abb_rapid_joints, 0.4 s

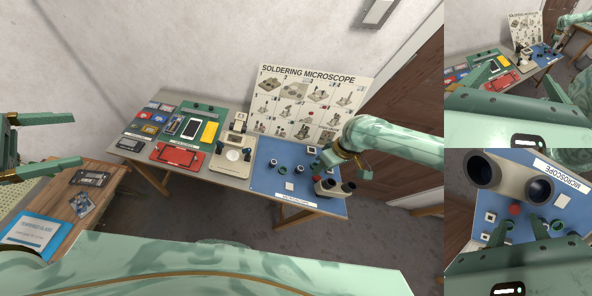R joints 79 64 -93 109 102 -91 48, 430 -333 836, -2 -3 -100, -44 90 -2, 49. L joints -27 39 68 141 -89 91 -68, 301 330 1097, 60 -70 -38, -78 -62 -10, 110. Torso joints 306. Base. Camera 150 7 1330, 56 6 -82, 11 -99 0
T_ROB_R: MoveAbsJ [79.4,64.0,-92.7,109.0,101.8,-90.8,48.5], vmax, fine, tool0;
T_ROB_R: g_MoveTo 48.7;
T_ROB_L: MoveAbsJ [-26.8,38.8,67.7,141.0,-88.8,91.5,-67.8], vmax, fine, tool0;
T_ROB_L: g_MoveTo 110.0;
Set_torso [305.5];
Set_base [0.0,0.0,0.0];

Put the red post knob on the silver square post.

T_ROB_R: MoveAbsJ [77.3,66.7,-92.3,109.1,99.5,-86.2,50.0], vmax, fine, tool0;
Set_base [0.1,0.1,0.0];
